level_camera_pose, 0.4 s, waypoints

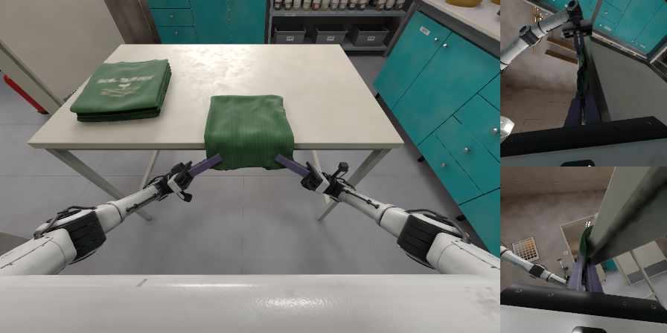R 95 467 364, -86 -43 26, 1 50 87, 8. L -104 465 363, 87 -44 24, 2 50 87, 8. Base. Head 0 55. Camera 1225, 0 82 58, 100 0 0
R524617341414457526501550587008 L474616341587456524502550587008 B500500500 E500500

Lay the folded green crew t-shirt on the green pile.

R524615339414461531501561579006 L474615339587460529501560580007
